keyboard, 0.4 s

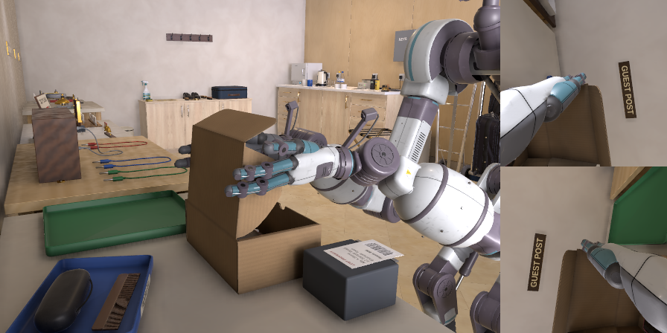R -40 144 847, -29 -28 -92, -93 32 20, 37, tips 72 128 92, 37 177 120, 10 193 122. L 1 137 777, -91 -29 30, 39 -32 86, 36, tips 72 -128 92, 38 -177 119, 9 -191 124. Base. Camera 387, 0 23 97, 100 0 0

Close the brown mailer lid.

R> d22 f11 w14 i1 q3 j1 x2 middle -3 -3 3 L> d24 f12 w10 k1 e3 l1 x1 middle -2 1 2
